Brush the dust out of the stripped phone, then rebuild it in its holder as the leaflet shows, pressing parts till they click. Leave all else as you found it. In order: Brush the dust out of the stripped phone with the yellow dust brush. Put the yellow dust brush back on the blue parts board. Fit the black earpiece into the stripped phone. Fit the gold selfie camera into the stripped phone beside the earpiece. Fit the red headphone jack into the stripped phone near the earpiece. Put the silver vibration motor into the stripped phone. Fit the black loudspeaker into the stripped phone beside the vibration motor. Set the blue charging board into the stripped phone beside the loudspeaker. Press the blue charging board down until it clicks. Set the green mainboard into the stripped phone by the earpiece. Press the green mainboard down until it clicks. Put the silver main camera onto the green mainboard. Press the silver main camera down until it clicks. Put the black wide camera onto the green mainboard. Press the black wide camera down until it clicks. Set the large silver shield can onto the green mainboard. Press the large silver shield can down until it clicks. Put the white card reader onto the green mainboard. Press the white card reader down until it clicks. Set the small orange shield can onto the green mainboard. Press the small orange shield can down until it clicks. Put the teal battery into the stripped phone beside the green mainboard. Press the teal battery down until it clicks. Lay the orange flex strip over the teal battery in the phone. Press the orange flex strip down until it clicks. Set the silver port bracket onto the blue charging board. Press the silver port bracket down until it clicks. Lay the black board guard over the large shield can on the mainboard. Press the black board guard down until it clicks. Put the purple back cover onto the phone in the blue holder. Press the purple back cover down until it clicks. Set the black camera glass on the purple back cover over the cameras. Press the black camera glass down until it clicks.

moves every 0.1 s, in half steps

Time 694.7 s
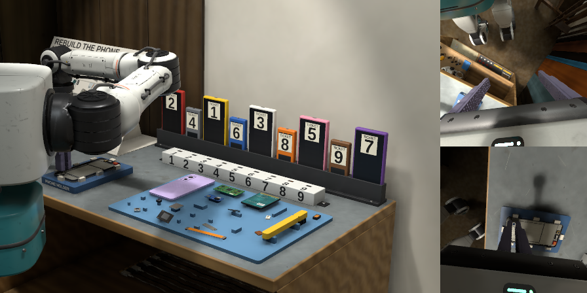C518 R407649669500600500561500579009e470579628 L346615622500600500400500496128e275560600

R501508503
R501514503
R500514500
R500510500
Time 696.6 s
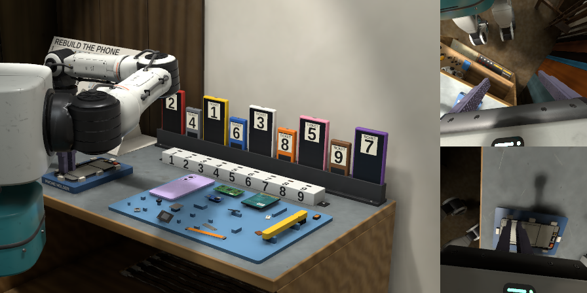C518 R409651672500600500561500579013e470581628 L346615622500600500400500496128e275560600

hold
hold
R505484496500502500504
R514464493500504500500e516478494
R547464482500514500500e547476482
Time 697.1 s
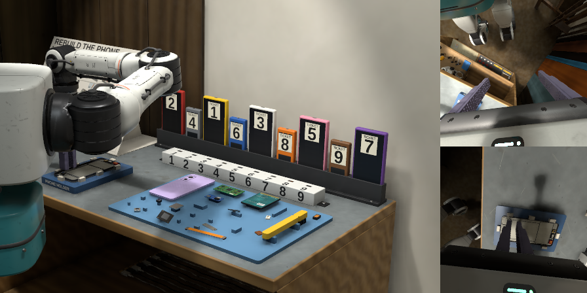C518 R410647671500600500562500578013e471579627 L346615622500600500400500496128e275560600

R579478470500524500500e577482469
R596492461499528502500
R600496459499530502500
R601498460498530499500
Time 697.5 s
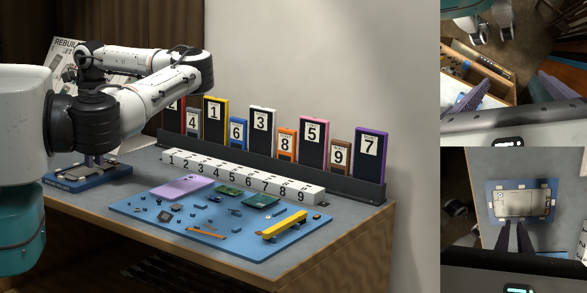C518 R427645665499600501575500566017e490577618 L346615622500600500400500496128e275560600

R601500460498530499500
R601502460498530499500
R601500460498530499500
R601500460498530499500
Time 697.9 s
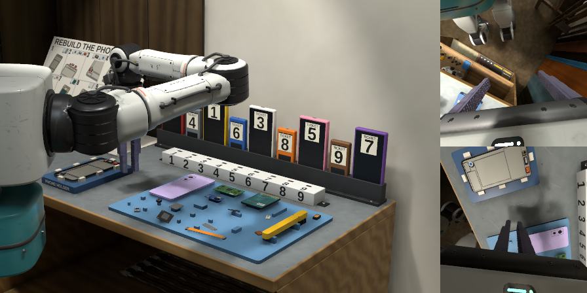C518 R452644655500600501590500544017e508578603 L346615622500600500400500496128e275560600

R601500460498530499500
R601500460498530499500
R601500460498530499500
R600500459498530499500
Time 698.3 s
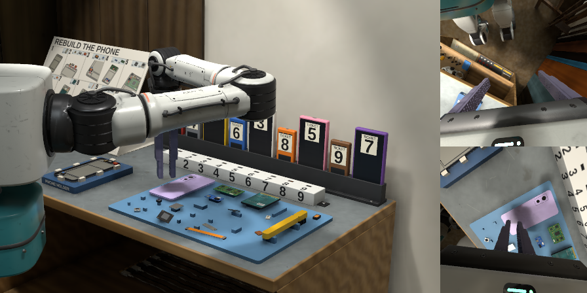C518 R475644646500600500597500522017e519581585 L346615622500600500400500496128e275560600

R600500459500530500500
R601500460500530500500
R601500460498530499500
R601502460498530499500
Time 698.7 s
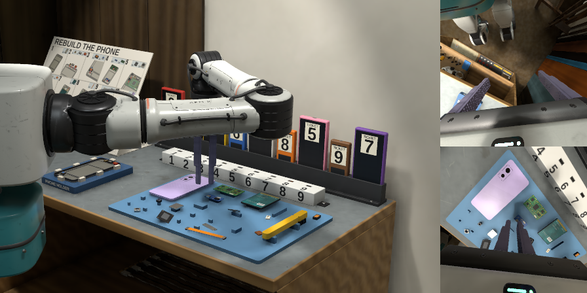C518 R497644637499600500600501499017e525584567 L346615622500600500400500496128e275560600

R601502460498530499500
R600500459499530497500
R599500461499530497500
R600500462500528500500
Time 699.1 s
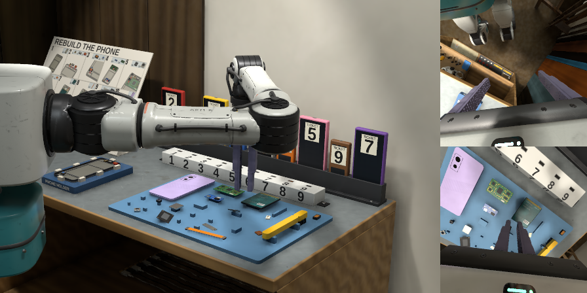C518 R519645628500600500597500476017e526586553 L346615622500600500400500496128e275560600

R601500460500530500500e498514463 Le500498500
R601500460498530499500
R597500463499528497500
R590500463499526497500
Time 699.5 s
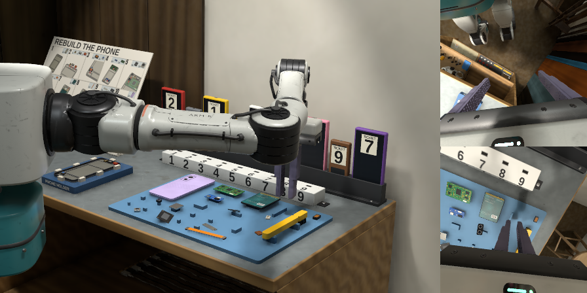C518 R541645619499600500589501455017e526588546 L346615622500600500400500496128e275560600

R579500470501524498500
R554506478499516497500
R531508489499508497500
R514506497
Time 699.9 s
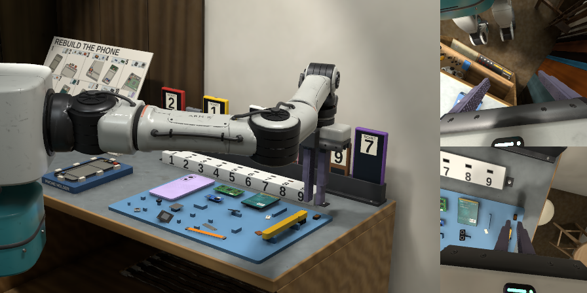C518 R554646613500600500583500444017e526588545 L346615622500600500400500496128e275560600

R503502499500502500500
hold
hold
hold
hold
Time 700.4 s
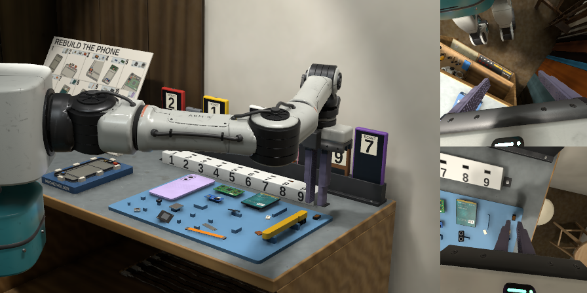C518 R554646613500600500582500443017e526588545 L346615622500600500400500496128e275560600

R505518508
R509536515500498500500
R505538510
R502530504
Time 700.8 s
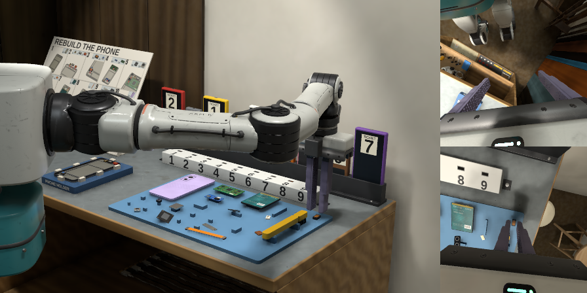C518 R556652615500600500583500444017e526587547 L346615622500600500400500496128e275560600

R500520500
R500512500
R500506500
hold
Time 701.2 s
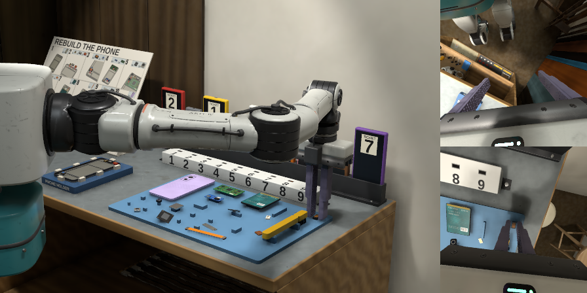C518 R556655616500600500583500444017e526587547 L346615622500600500400500496128e275560600

hold
R500500500500500500497
R500500500500500500496
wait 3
R500500500500500500497
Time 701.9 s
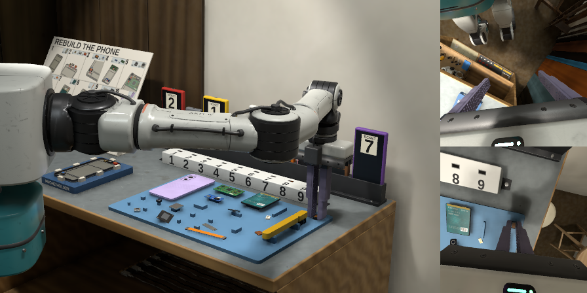C518 R556655615500600500583500444013e526587547 L346615622500600500400500496128e275560600

hold
R500500500500500500497
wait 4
R500484500
R494466501500498500500
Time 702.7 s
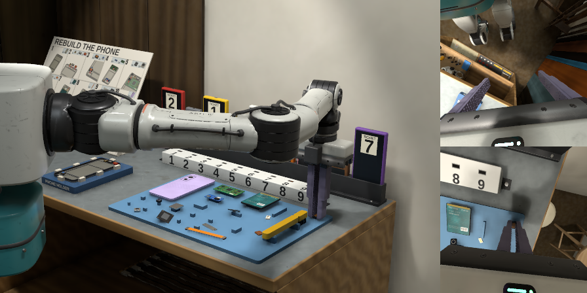C518 R556654615500600500583500444010e526587547 L346615622500600500400500496128e275560600

R473456509500492500500e499504502
R446458518500486500500e500508504
R422470526500478500500
R406486532500472500500
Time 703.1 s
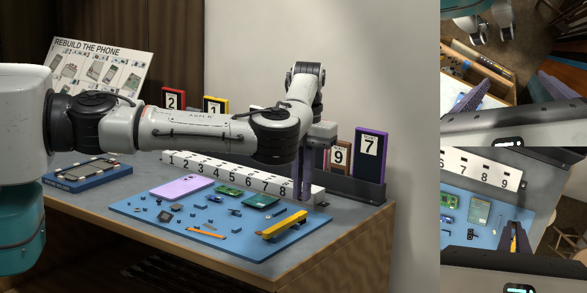C518 R545645619500600501588500453010e526588547 L346615622500600500400500496128e275560600

R400496534500470500500
R397500534499472502500
R397500534499472502500
R399500535499470502500
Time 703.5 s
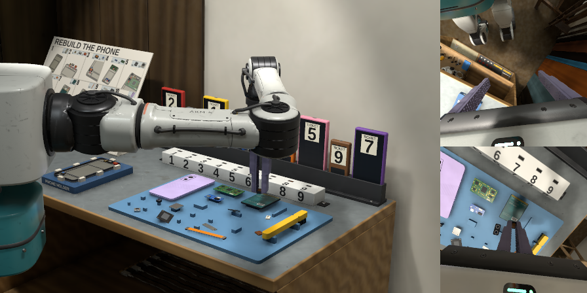C518 R522644627501600500597499474010e526586552 L346615622500600500400500496128e275560600

R399500535499470502500
R399500533501472503500
R399500533501472503500
R399500535502472501500
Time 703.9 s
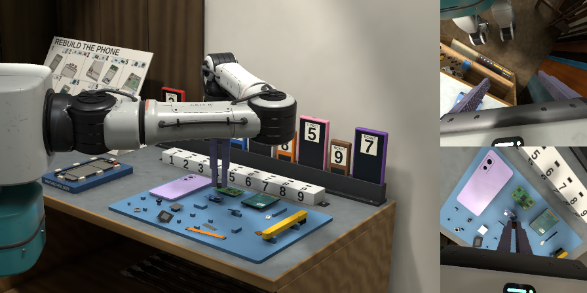C518 R500644634500600500600500496010e525584564 L346615622500600500400500496128e275560600

R399500535500470500500e483484572
R400500534499470502500e478482579
R399500535501472503500e472480577
R397502534502472501500e466482580
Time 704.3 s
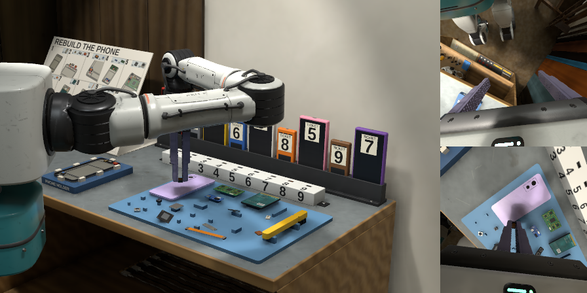C518 R477645642500600499598500519010e521580582 L346615622500600500400500496128e275560600

R399498535502472501500e460488581
R399498533499470502500e457490579
R400500534499470502500e448490578
R399502535502472501500e440490576
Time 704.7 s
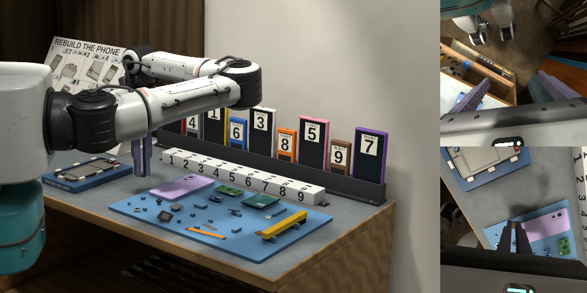C518 R455645650500600499591500540010e510578600 L346615622500600500400500496128e275560600

R399500535502472501500
R400498534502470501500
R400500534502470501500
R399500535502472501500
